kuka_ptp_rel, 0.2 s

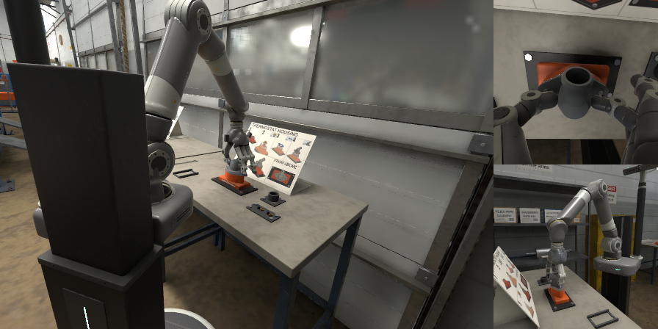R joints 23 17 12 114 -23 59 97, 516 -116 99, -2 -4 -100, -50 -87 4, 46, tips 0 -38 161, 30 94 177, 0 32 160, -30 94 176. Torso joints 716. Base. Camera -426 -398 435, 92 22 -31, 26 -96 8

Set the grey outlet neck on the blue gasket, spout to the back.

PTP_REL {A1 0.13, A2 -2.03, A3 -0.05, A4 -0.46, A5 -0.07, A6 2.33, A7 -1.42}
GRIP(51.0)
SET_thumb({thumb_x 0.0, thumb_y -2.4, thumb_z 3.5})
SET_middle({middle_x 0.0, middle_y 2.6, middle_z 1.3})
